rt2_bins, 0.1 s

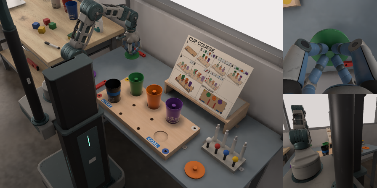R 101 -572 103, 0 -1 -100, 63 -77 1, 16, tips 0 -18 156, 18 0 156, 0 17 156, -17 0 156. Base. Camera -1179 443 1226, 56 -48 -68, -65 -76 0

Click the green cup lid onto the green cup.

0 113 138 136 128 128 128 253 128 128 128 128 128 128 128 128 128 128 128 128 128 128 128
